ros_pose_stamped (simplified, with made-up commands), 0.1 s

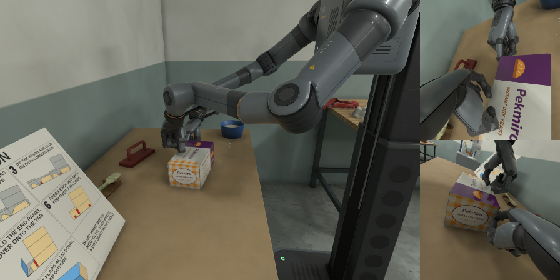R 564 -92 22, -13 27 -95, 49 85 18, 0, tips 35 77 95, 30 111 120, 6 41 65, -13 37 59. L 582 72 84, -14 15 -98, -63 75 21, 8, tips 18 -28 108, 25 -61 106, 6 -44 75, -13 -41 67. Base. Camera 358 841 440, 13 -92 -37, -99 -14 -1
right_pose: {position: {x: 0.5641, y: -0.0917, z: 0.0215}, orientation: {x: -0.242, y: -0.958, z: -0.118, w: 0.099}}
right_gripper: {position: 0.0000}
right_thumb: {thumb_x: 0.0352, thumb_y: 0.0775, thumb_z: 0.0946}
right_index: {index_x: 0.0296, index_y: 0.1107, index_z: 0.1204}
right_middle: {middle_x: 0.0056, middle_y: 0.0406, middle_z: 0.0646}
right_ring: {ring_x: -0.0130, ring_y: 0.0374, ring_z: 0.0592}
left_pose: {position: {x: 0.5823, y: 0.0723, z: 0.0842}, orientation: {x: 0.339, y: -0.935, z: -0.096, w: 0.039}}
left_gripper: {position: 0.0082}
left_thumb: {thumb_x: 0.0177, thumb_y: -0.0278, thumb_z: 0.1075}
left_index: {index_x: 0.0253, index_y: -0.0608, index_z: 0.1059}
left_middle: {middle_x: 0.0056, middle_y: -0.0441, middle_z: 0.0750}
left_ring: {ring_x: -0.0131, ring_y: -0.0405, ring_z: 0.0668}
base: {forward: 0.0000, left: 0.0000, turn_left: 0.000}

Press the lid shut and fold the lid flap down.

right_pose: {position: {x: 0.5650, y: -0.0911, z: 0.0212}, orientation: {x: -0.241, y: -0.958, z: -0.118, w: 0.101}}
right_thumb: {thumb_x: 0.0352, thumb_y: 0.0773, thumb_z: 0.0950}
right_index: {index_x: 0.0298, index_y: 0.1095, index_z: 0.1206}
right_middle: {middle_x: 0.0056, middle_y: 0.0400, middle_z: 0.0651}
right_ring: {ring_x: -0.0129, ring_y: 0.0373, ring_z: 0.0597}
left_pose: {position: {x: 0.5804, y: 0.0765, z: 0.0742}, orientation: {x: 0.340, y: -0.934, z: -0.105, w: 0.042}}
left_gripper: {position: 0.0119}
left_thumb: {thumb_x: 0.0177, thumb_y: -0.0277, thumb_z: 0.1075}
left_index: {index_x: 0.0263, index_y: -0.0683, index_z: 0.1112}
left_middle: {middle_x: 0.0056, middle_y: -0.0441, middle_z: 0.0751}
left_ring: {ring_x: -0.0132, ring_y: -0.0405, ring_z: 0.0669}
